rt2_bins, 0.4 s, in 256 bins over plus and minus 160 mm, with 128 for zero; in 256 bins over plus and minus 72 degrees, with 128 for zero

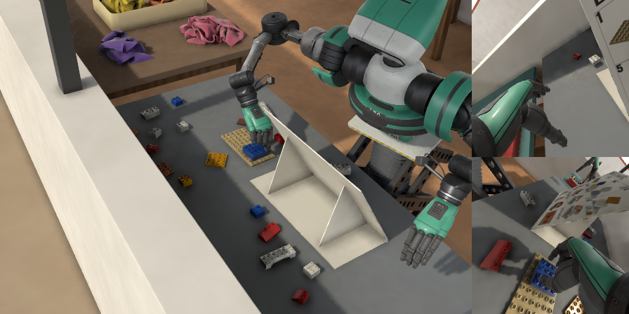R 357 -276 48, -1 -1 -100, 21 98 -1, 21, tips 15 22 124, 16 72 125, 7 44 73, -10 41 65, -22 40 58. L 472 364 148, 0 1 -100, -100 0 0, 96, tips 15 12 123, 21 -106 124, 4 -106 125, -13 -107 122, -28 -104 102. Base. Camera 1455 724 1189, -54 -56 -63, -72 70 0

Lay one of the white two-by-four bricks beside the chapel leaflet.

0 128 128 142 128 128 128 196 128 126 128 128 130 128 128 128 128 128 128 128 128 128 128 128 128 128 128 128 128 0 128 128 128 128 128 128 128 128 128 128 128 128 128 128 128 128 128 128
